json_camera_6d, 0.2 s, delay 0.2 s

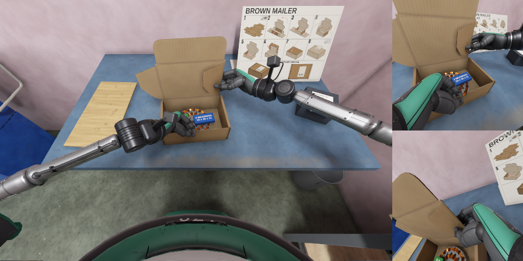R 71 -162 554, -93 22 31, 0 -82 57, 1, tips 14 46 119, 22 60 123, 5 63 124, -13 65 122, -27 65 109. L -13 7 528, 63 45 63, -2 82 -57, 0, tips 16 -42 124, 20 -54 125, 4 -53 124, -12 -52 121, -27 -51 108. Base. Head 0 52. Camera 1333, 0 -55 -83
{"right": {"position": [0.071, -0.162, 0.554], "rotation": [-0.379, -0.525, -0.762, -0.001, -0.824, 0.567], "gripper": 0.001, "thumb": [0.014, 0.046, 0.119], "index": [0.022, 0.060, 0.123], "middle": [0.005, 0.063, 0.124], "ring": [-0.013, 0.065, 0.122], "little": [-0.027, 0.065, 0.109]}, "left": {"position": [-0.013, 0.007, 0.528], "rotation": [0.775, -0.350, -0.526, -0.016, 0.822, -0.569], "gripper": 0.000, "thumb": [0.016, -0.042, 0.124], "index": [0.020, -0.054, 0.125], "middle": [0.004, -0.053, 0.124], "ring": [-0.012, -0.052, 0.121], "little": [-0.027, -0.051, 0.108]}, "base": [0.000, 0.000, 0.000], "head": [0.000, 0.906]}

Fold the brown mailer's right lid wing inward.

{"right": {"position": [0.079, -0.158, 0.549], "rotation": [-0.378, -0.522, -0.765, -0.002, -0.826, 0.564], "gripper": 0.000, "thumb": [0.014, 0.046, 0.119], "index": [0.021, 0.061, 0.124], "middle": [0.004, 0.063, 0.124], "ring": [-0.013, 0.066, 0.121], "little": [-0.027, 0.068, 0.109]}, "left": {"position": [-0.012, 0.008, 0.527], "rotation": [0.775, -0.349, -0.527, -0.017, 0.822, -0.569], "gripper": 0.000, "thumb": [0.019, -0.072, 0.107], "index": [0.020, -0.036, 0.117], "middle": [0.005, -0.045, 0.120], "ring": [-0.012, -0.051, 0.120], "little": [-0.027, -0.051, 0.108]}, "base": [0.000, 0.000, 0.000], "head": [0.000, 0.905]}
